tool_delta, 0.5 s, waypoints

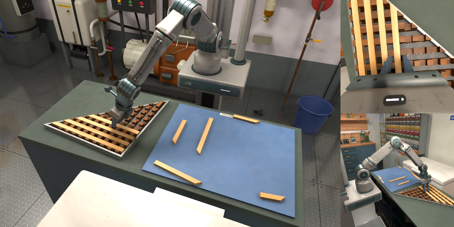R -234 745 849, -36 91 18, 45 0 89, 30. Base. Camera 791, 0 63 77, 100 0 0

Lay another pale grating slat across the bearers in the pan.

R487511459494501516500 B500500500
